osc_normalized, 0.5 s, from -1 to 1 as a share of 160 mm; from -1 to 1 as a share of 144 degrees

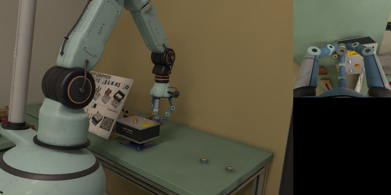R 405 2 139, 1 0 -100, -77 64 -1, 24, tips 0 -20 146, 17 9 146, -18 10 146. Base. Camera -477 -728 472, 72 66 -22, 68 -73 5

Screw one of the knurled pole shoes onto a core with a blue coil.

[-0.084, 0.395, 0.052, -0.001, -0.001, 0.212, 0.88, 0.000, 0.006, -0.003, 0.000, 0.000, 0.000, 0.000, 0.000, 0.000, 0.000, 0.000, 0.000]
